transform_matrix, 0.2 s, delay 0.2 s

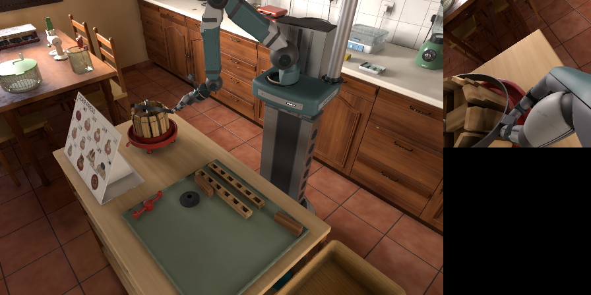R 347 -386 963, 87 -27 -40, -47 -69 -55, 3, tips 15 35 124, 16 59 125, 7 45 62. Base. Camera 1126 567 1715, -59 -50 -63, -64 77 -2
matrix: 0.124 -0.470 0.874 0.347 -0.672 -0.688 -0.274 -0.386 0.730 -0.553 -0.401 0.963; gripper: 0.003; thumb: 0.015 0.035 0.124; index: 0.016 0.059 0.125; middle: 0.007 0.045 0.062
base: 0.000 0.000 0.000

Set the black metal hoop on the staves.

matrix: 0.260 -0.453 0.853 0.340 -0.578 -0.781 -0.238 -0.393 0.774 -0.431 -0.465 0.965; gripper: 0.000; thumb: 0.019 0.062 0.112; index: 0.021 0.033 0.112; middle: 0.006 0.045 0.062
